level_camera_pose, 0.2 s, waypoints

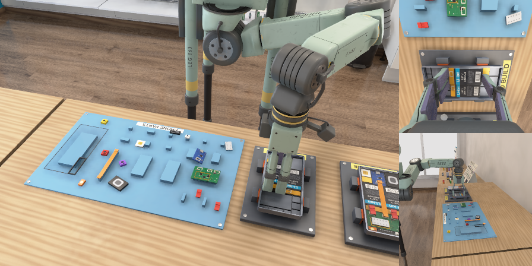R 161 523 478, 0 100 0, 26 0 97, 70. Camera 1433, 0 66 75, 100 0 0
R540631369500600500526500597070

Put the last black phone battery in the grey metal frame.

R540631369500600500526500596068
